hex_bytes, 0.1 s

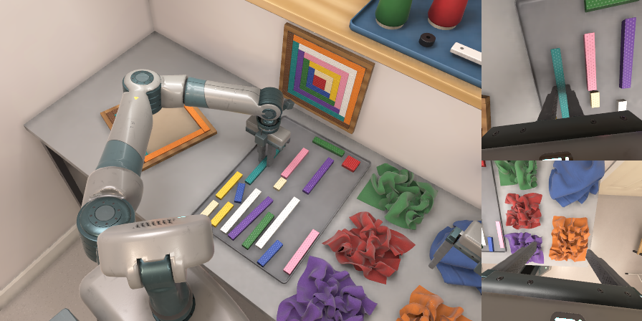R 452 891 329, 0 100 0, 72 0 -70, 128. L 71 1148 831, 0 100 0, 80 0 -60, 21. Camera 1172, -1 81 59, 100 1 0

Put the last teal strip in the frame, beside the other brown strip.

8008008008008008000007FF7DF782800800800FFF
